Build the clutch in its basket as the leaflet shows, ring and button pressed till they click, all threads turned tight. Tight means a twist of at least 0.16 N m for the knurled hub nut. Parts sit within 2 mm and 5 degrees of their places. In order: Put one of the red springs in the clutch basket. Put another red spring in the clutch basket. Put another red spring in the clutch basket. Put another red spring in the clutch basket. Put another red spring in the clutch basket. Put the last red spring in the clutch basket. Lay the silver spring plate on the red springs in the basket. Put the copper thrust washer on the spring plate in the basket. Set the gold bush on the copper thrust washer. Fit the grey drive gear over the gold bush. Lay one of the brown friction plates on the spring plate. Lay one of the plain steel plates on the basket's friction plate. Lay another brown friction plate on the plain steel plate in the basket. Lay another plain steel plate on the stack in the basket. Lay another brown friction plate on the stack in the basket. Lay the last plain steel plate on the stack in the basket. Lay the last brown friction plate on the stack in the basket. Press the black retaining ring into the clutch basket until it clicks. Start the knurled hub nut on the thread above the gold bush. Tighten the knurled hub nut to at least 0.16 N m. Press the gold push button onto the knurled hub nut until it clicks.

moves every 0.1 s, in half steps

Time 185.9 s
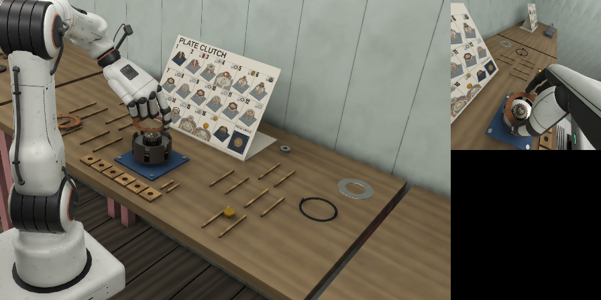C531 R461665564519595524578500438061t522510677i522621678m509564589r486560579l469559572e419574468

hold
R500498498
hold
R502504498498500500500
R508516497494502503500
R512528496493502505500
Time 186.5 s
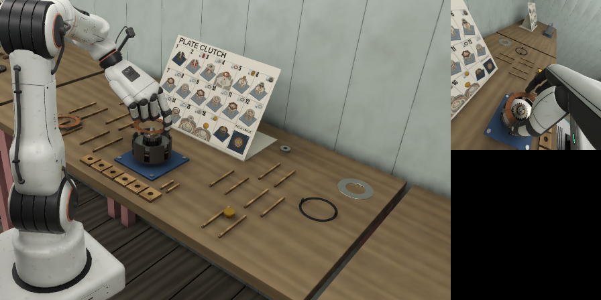C531 R461667564517596521578499437061t522510677i522621678m509564589r486560579l469559572e419574469

R510538499
R504538498
R502528498500500500500
R500516498
R500510498
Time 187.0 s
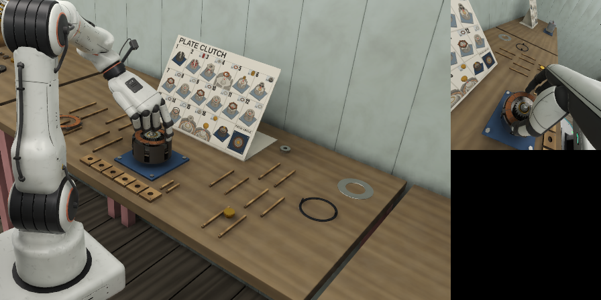C531 R462676564516597519578499437061t522510677i522621678m509564589r486560579l469559572e419575474

R500506498
hold
R502500498
hold
hold
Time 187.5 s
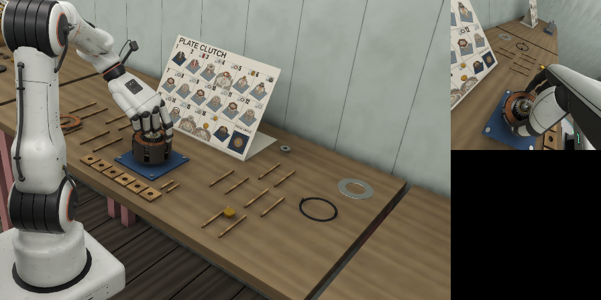C531 R462676564516597519578499437061t522510677i522620678m509564589r486560579l469559572e419575474

R502500498t500512500i500488500r499501500l500500501
Rt500507500i500494500m500499505r499500504l500500503
Rt500499500i500502500m500497511r500498506l501497510
R502498498t500496500i500506500m500499509r500497511l501497506
R502494498i500507500m500500509r500499506l500499504
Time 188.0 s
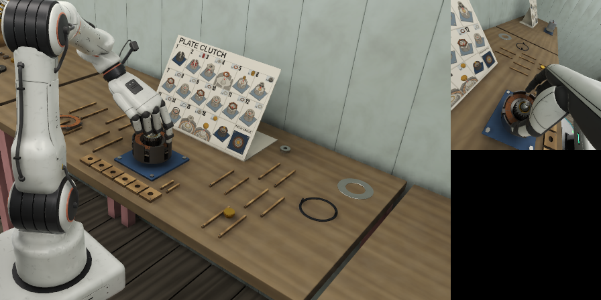C531 R462676564516597519578500437063t521508677i521624678m509562599r486558589l469556580e419575474

R500490498t500496500m499500507r500500503l500500502
R500480498r500500503
R506474497t500501500i500498500m500500502r500499504l501499505
R533472494t500503500i500496500
R565478490
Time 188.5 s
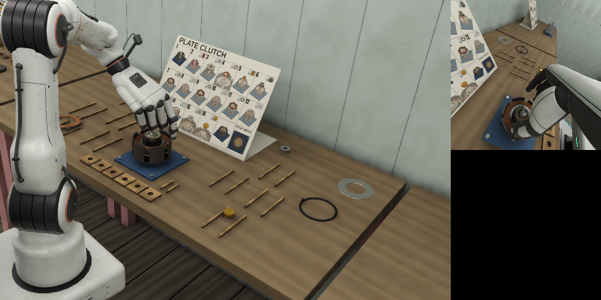C531 R465671564516597519578499437065t521507677i521625678m509562605r486557593l469556584e420574472

R595492484502500498500t500503500i500497500
R617506481t500503500
R622514480504500498500i500497500m500500499l501500499
R625514482503500496500t500500499i500499500m500500501l501500500
R622512480t500501500i500498500m499500500
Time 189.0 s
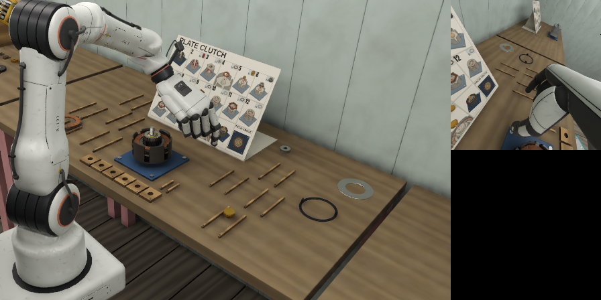C531 R498673559517596521578500438060t522510677i521621678m509562605r486557594l470556585e424575472

R624512480503502496500t500507500i500493500m500500498r500500498l500500498
R624514480t500501500i500501500m499500500r500500501l500499500
R624514480503500494500m500500501r500500501
R623514482l500500501
R624512480
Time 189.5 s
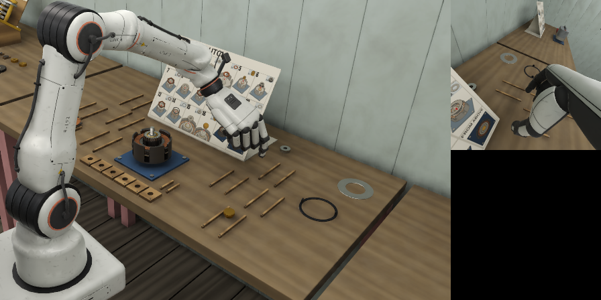C531 R532677554517596523578501438059t522512677i521621678m508562606r486557594l469555585e434577479

R624514480503500496500
R622514480l501500500
R623514482503502494500
R625512482503502494500
R623512482503500494500
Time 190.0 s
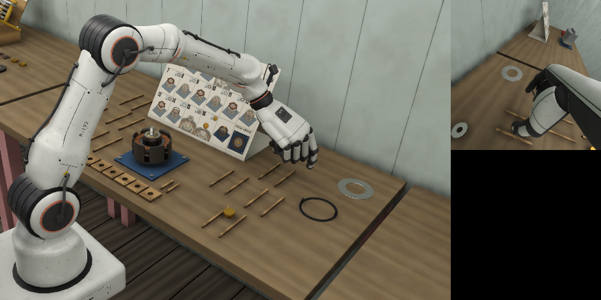C531 R566681549519595525578501438059t522511676i521622678m508562606r486557594l470555585e451584486

R622514480
R620514480503500496500
R623512482
R621512482503500494500
R611514484503500494500
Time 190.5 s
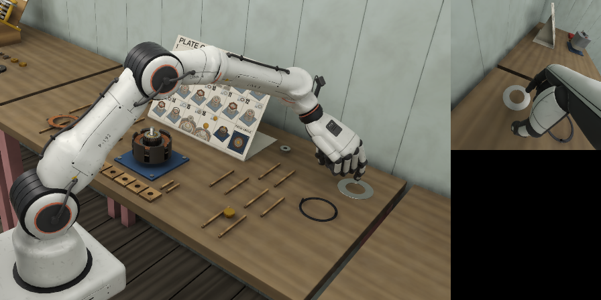C531 R599685545520594527579501438059t522511676i521622678m508562606r486557594l470555585e471599490

R589512486
R561512492503502496500
R530506498
R510504499
hold
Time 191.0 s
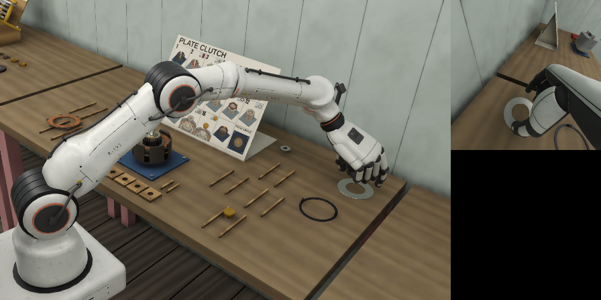C531 R611688543521594528578501438059t522511676i521622678m508562606r486557594l470555585e481609491

hold
hold
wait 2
R498496500
hold
R498496500
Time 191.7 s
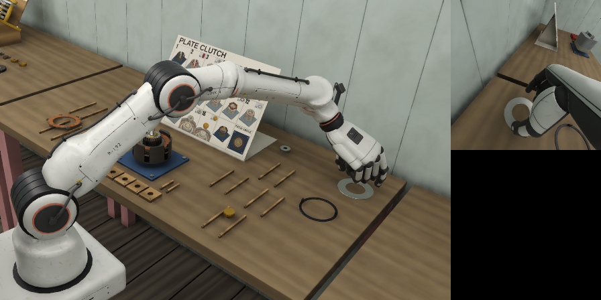C531 R611687543522593528578500438059t522511676i521622678m508562606r486557594l470555585e480609492

hold
hold
R498520500
R500540500
R500542500
R500524500
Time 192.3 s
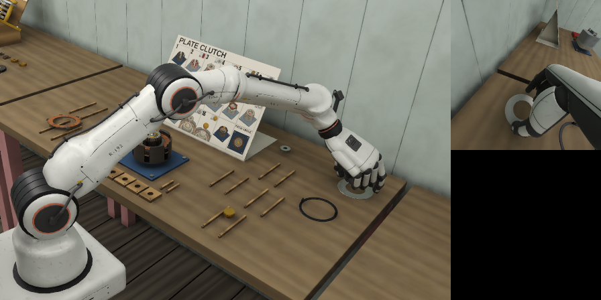C531 R611694544522594528578501438059t522511676i521622678m508562606r486557594l470555585e482611492

R498512498
R498508498
hold
hold
Rt500503500i500498500
Rt500509500i500493500
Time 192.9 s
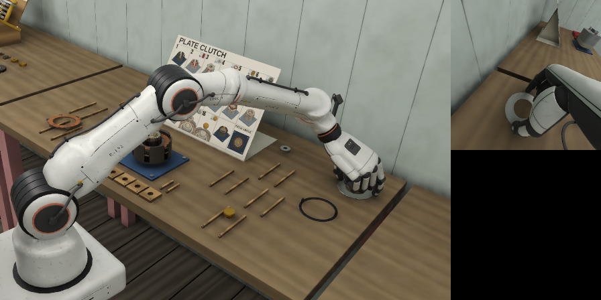C531 R611696544522593528578500438058t522512676i521621678m508562606r486557594l470555585e482611493

Rt500512500i500489500
Rt500512500i500489500
Rt499498500i500489500
Rt499503500i500496500m500500499r500500499l500500499
Rt500508499i501492499m500500496r500500496l500501497
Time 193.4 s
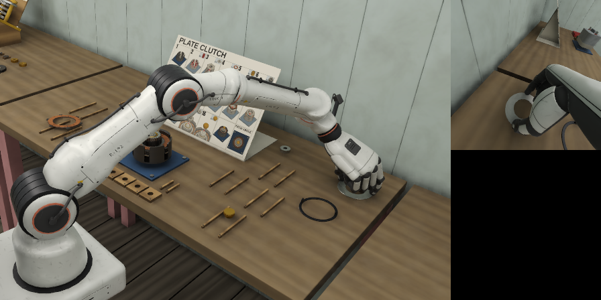C531 R612696544522593528578500438050t521516677i521613679m508562605r486557594l470555584e482611493

Rt500515499i501489499m500499495l501500496
Rm501500495r500500496l501501496
Rm501500495r500500496l501501496
Rm500500496r500500496
Rm500500496r500501496l501501497
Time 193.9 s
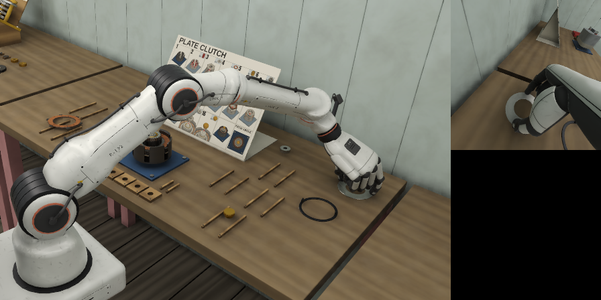C531 R611696544522593528578500438049t521517677i521614678m509562597r486557587l470557578e482611493

Rm500500496r500501496l500501497
hold
R498498498m500500496r500501496l500501497
R498492498
R498478500m500501497r500501497l500501497
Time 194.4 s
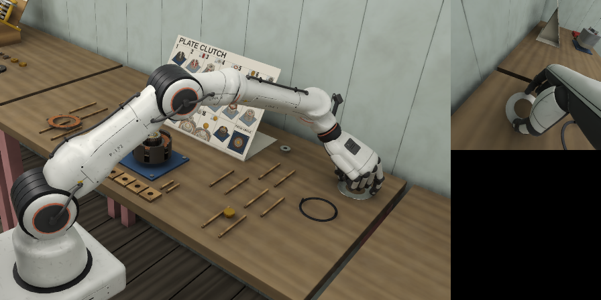C531 R611696544522594528578500438049t521518677i521614679m509562591r486558581l469559574e482611493

R492462501t501513499m500502498r499502498
R460460505
R425470510
R395472514m500500499r500502499
R379472516
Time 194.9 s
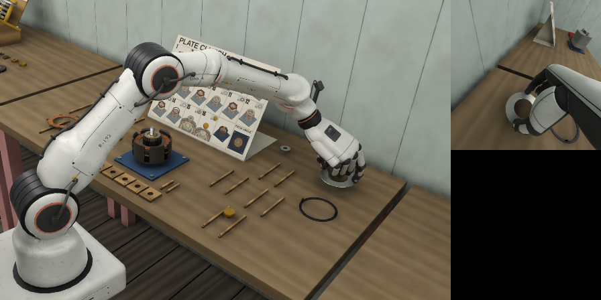C531 R594687546523593529578500438050t521518677i521614679m509564589r486561579l469559572e471599490

R373472516496500502500
R375474516
R377476518
R375476516499498504500
R373474516
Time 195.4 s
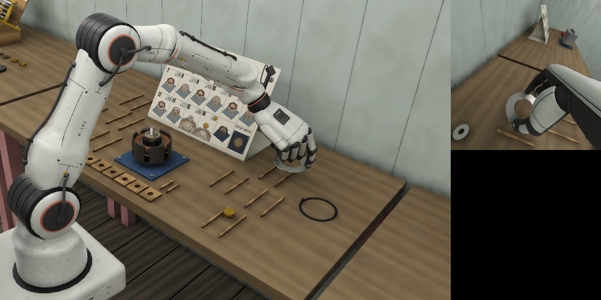C531 R559680551523593527578499438050t521518677i521614679m509564589r486561579l469559572e449584485

R373472516
R375474516497500504500
R375476516
R373474518
R375474516499498506500
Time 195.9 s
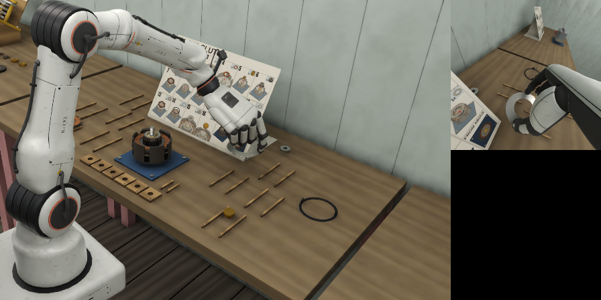C531 R526673555523594526578499437050t521518677i521614679m509564589r486561579l469559572e432576476

R375474516
R373474516
R375474516499500504500
R375474516
R375476518
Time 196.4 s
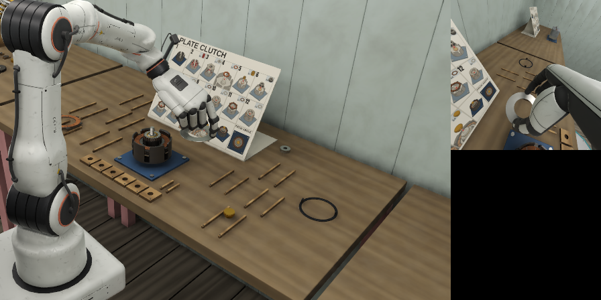C531 R491666560522594526578499437050t521518677i521614679m509564589r486561579l469559572e422574468

R375476516499498506500
R377476516497498506500
R387478515
R413496513
R444514507
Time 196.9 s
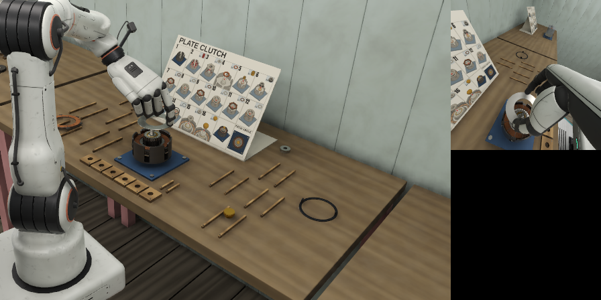C531 R463663564521595524578499438050t521518677i521614679m509564589r486561579l469559572e419574466

R474516503
R492508499
hold
hold
hold
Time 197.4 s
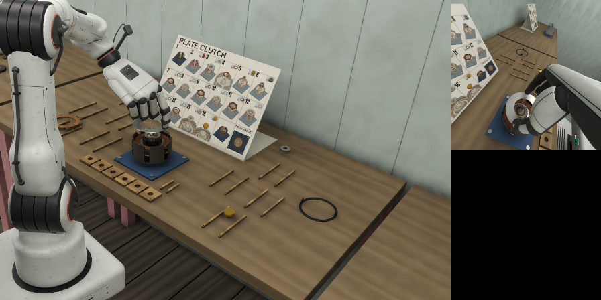C531 R461665564519595524578500438050t521518677i521614679m509564589r486561579l469559572e419574467

R500498500
R502500500
R504512498
R506528497502500498500
R504538499
R502540498
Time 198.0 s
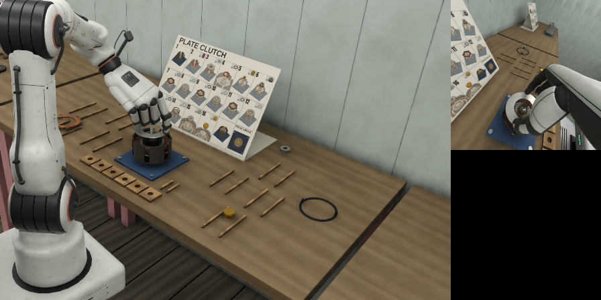C531 R462670565520595525578500438050t521518677i521614679m509564589r486561579l469559572e419574469

R502532498
R502520498
R500510498
R500506498
hold
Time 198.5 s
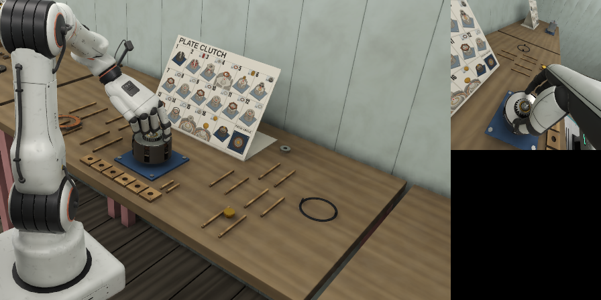C531 R462676565520595525578500438050t521518677i521614679m509564589r486561579l469559572e419574472

hold
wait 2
R502500498
R502502498t500509499i500492499m500499504r500499502l501499502
R502500498t500502500i500499500m500499508r500498506l501497508
R500498498t500497500i500504500m500496512r500495510l501498507
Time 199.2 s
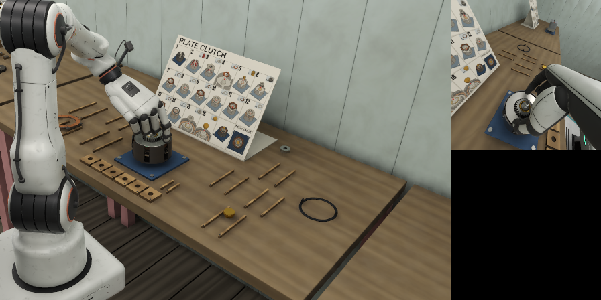C531 R462676564520595525579500438050t522518677i521614678m509563593r486560582l469558575e419574471

R500496498t500496500m500498511r500497511l501498509
R502490498i500505499m500500508
R502482498t500496500i500504499r500500503l501499504
R496474502498496500500t500497500i500503500r500500502l500500502
R475478525490474499500t500493500i500507500
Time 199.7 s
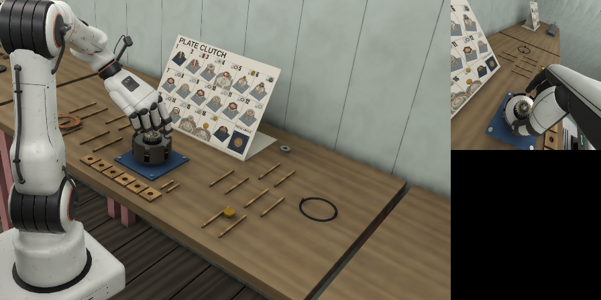C531 R461672565519595524581499441057t522513677i521621678m509561605r486557593l470555584e419574470

R450486549481450496500t500491500i500509500
R426496570475434495500
R414502580477428493500
R407508579483434496500
R402512571492446503500
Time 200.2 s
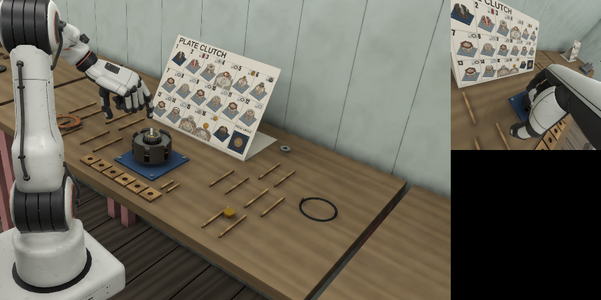C531 R439673585512598513599488498070t522504677i521629678m509561605r486557594l470556585e415575477

R400516567499456510500
R397518564502466518500
R399520559504478518500
R397522558504488516500
R392526556502502514500
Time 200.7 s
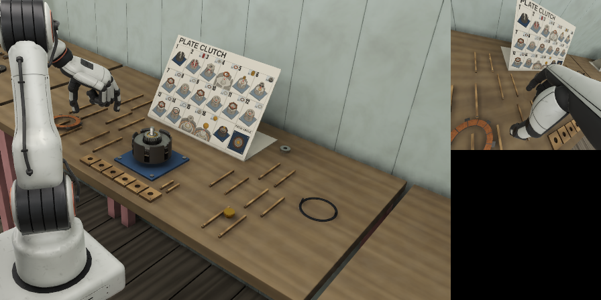C531 R410679602498599514598499520070t522504677i521629678m509561605r486557594l470556585e409579488

R394526554499512508500
R398526550498520502500
R405526545498526500500
R420526535498526500500
R441526526498520500500
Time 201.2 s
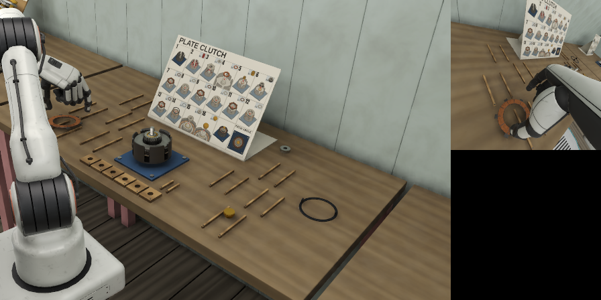C531 R384686614501599511600499499070t522504677i521629678m509561605r486557594l470556585e394595510

R468518514500512502500
R491508505
hold
hold
hold
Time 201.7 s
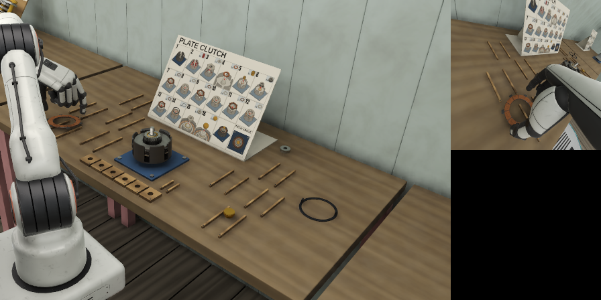C531 R382688616500599511600500496070t522504677i521629678m509561605r486557594l470556585e391600514

hold
R504498498
hold
hold
R502498498
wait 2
R502504498496500501500
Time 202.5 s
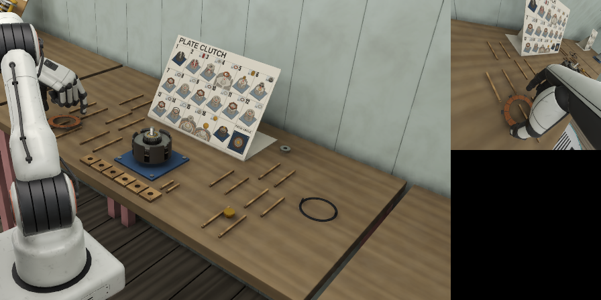C531 R382688616500599511600500496070t522504677i521629678m509561605r486557594l470556585e392600514

R502512500490500501500
R504518499488500502500
R504522499488500502500
R502522500
R502522500498500500500
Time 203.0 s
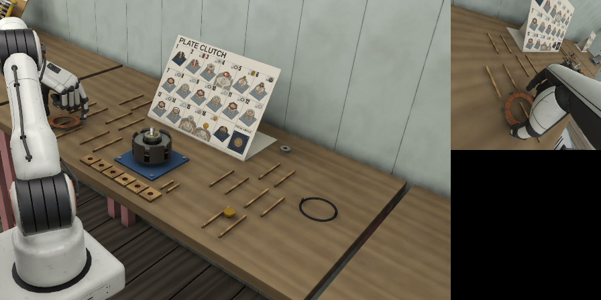C531 R382693616499600502600501495070t522504677i521629678m509561605r486557594l470556585e391605519

R502514498
R500510498
R500504498
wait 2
Rt500501500i500498501
Rt500507500
Rt500512500i500499500
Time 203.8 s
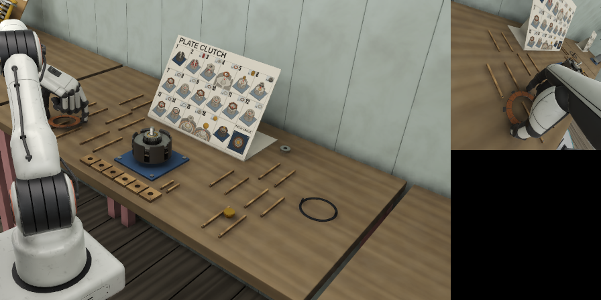C531 R383695616499600502600501495069t522505677i521629678m509561605r486557594l470556585e391605519

Rt500512500i500501500
Rt499500500i501500500
Rt500502500i501493501m500500499r500501498l500500498
Rt500503500m500500496r500500496l501500496
Rt500505500i500492500m500500495r500500496
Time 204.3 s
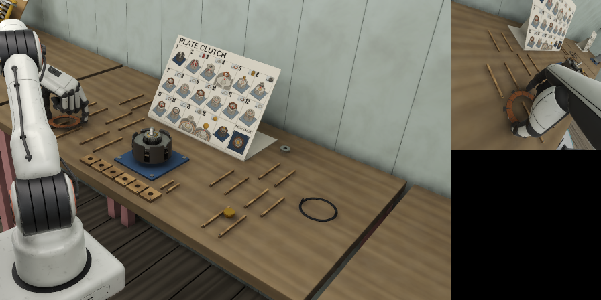C531 R383695616499600502600501495064t522510677i522630678m509562604r486557593l470556584e391605519

Rm500500495r500500496l501501496
Rt500507500i500493500m500500496r500501496
Rt500509500i500492500m500500496r500501496l500501497
Rt500511500i500491500m500500496r500501496l500501497
R501498496t500512500i500491500m500500496l500501497
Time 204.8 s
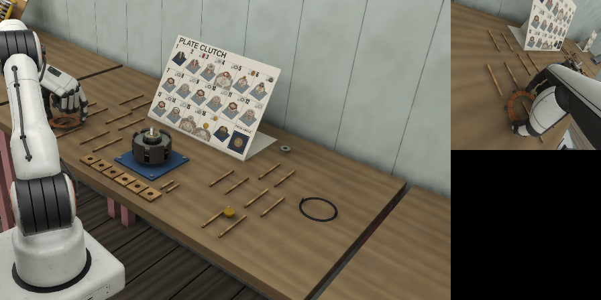C531 R382695616499600502600501495058t522513677i522623678m509562597r486558586l470557578e391605519

R501494496t500514499i500489500m500501496r499501497l500501497
R500474498t500514499i500488500m500501497r499501497l500501497
R502452498m500501497r499501497
R524442483502504500500m500501497r500501497l500501498
R552444465506512499500
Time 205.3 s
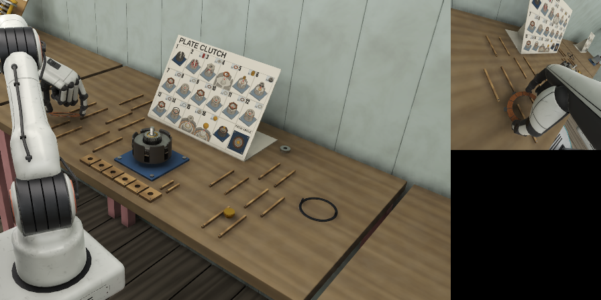C531 R384687614499600503600501494058t522514677i521623678m509563591r486559581l469559573e392602516

R574442448508518499500r500502498
R589436440508520499500
R595436437508522497500
R596438435508522497500
R596446433507522495500
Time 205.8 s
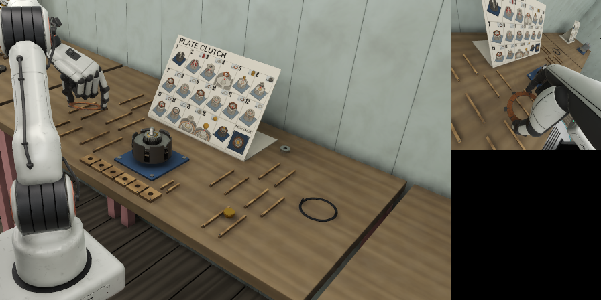C531 R407671599501599512597502477058t522514677i521623678m509564590r486561580l469559573e405585498

R600452431507524495500
R602462430507526493500
R606472428507526493500
R606486428505526493500
R608494428507526493500
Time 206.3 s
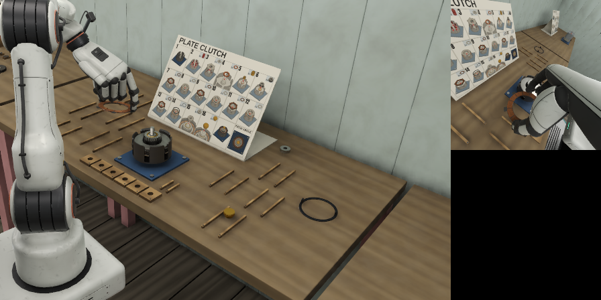C531 R435662581508598520590502456058t522514677i521623678m509564590r486561580l469559573e415576479

R608502430507526491500
R602504430507526491500
R581508443505520493500
R561508458503516494500
R535506475
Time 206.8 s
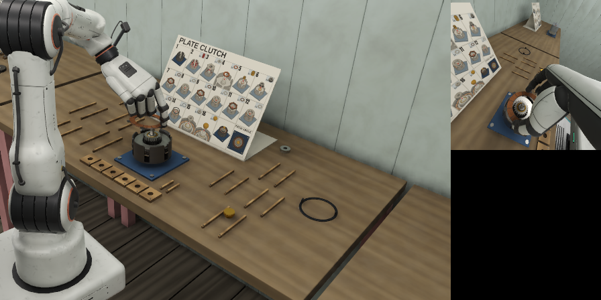C531 R459664565517595525580502440058t522514677i521623678m509564590r486561580l469559573e419574467

R513504490
R504502498498502498500
hold
hold
hold
